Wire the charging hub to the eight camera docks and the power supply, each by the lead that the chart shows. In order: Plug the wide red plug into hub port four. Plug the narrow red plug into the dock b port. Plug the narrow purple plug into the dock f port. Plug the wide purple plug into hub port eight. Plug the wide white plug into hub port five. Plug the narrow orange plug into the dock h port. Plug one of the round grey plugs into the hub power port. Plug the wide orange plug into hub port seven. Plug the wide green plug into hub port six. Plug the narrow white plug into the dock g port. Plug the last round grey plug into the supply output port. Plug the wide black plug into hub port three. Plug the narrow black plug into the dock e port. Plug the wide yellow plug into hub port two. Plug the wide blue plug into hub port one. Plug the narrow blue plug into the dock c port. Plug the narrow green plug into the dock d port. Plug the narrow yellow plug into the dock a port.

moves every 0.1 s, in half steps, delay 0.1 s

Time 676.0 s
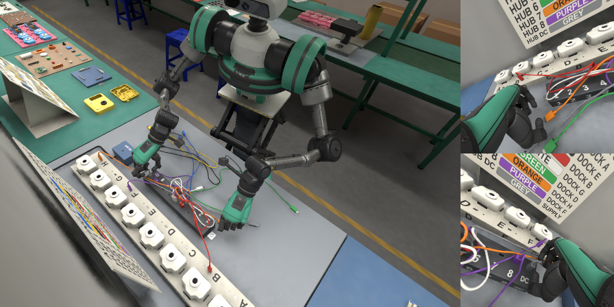C548 R432681390496600492427492433014t517527607i517569608m506543578r490540566l478539560e433657491 L503687347486599507542500591013t518473607i517433608m507456574r490460566l479461559e593659408

R494424519498490508500i499500500m500500497
R507434514499480514500i499499500m500500497
R525452505497470522500 L500500502
R537466498498464530500i499500500e482484506
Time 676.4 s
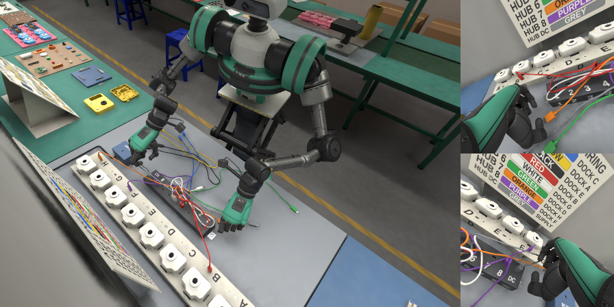C548 R432668393488599490436485424013t517528607i517568608m506543575r490540566l478539560e430654493 L503687347486599506542500591013t518473607i517433608m507456574r490460566l479461559e593659408

R553478493497456534500i500499500e484486507
R559482490496454536500e487488505
R564484489496452536500
R563484491496450538500
